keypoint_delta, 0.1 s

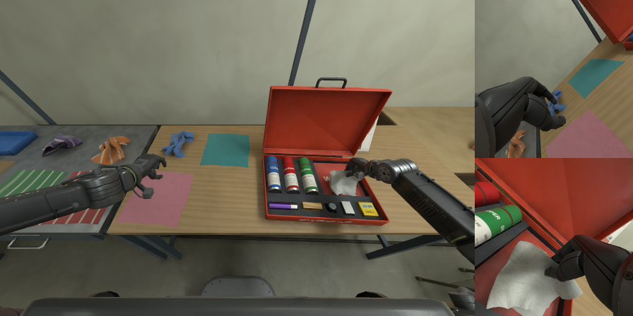R 468 550 394, 0 100 8, 6 -8 99, 0, tips 12 31 105, 17 44 106, 3 42 107, -11 39 102, -23 40 92. L -259 439 326, 5 94 34, -16 34 -93, 15, tips 13 -20 105, 13 -59 105, 5 -37 62, -8 -34 56, -18 -33 50. Base. Head 0 49. Camera 636, 0 75 66, 100 0 0

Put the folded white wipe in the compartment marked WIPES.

R500512526500500484500502484t501517494i500491497m501494497r500499499l500500500 L500500500501499505499502496t500500500i500500500m500499500r500500501l500500499 E501500
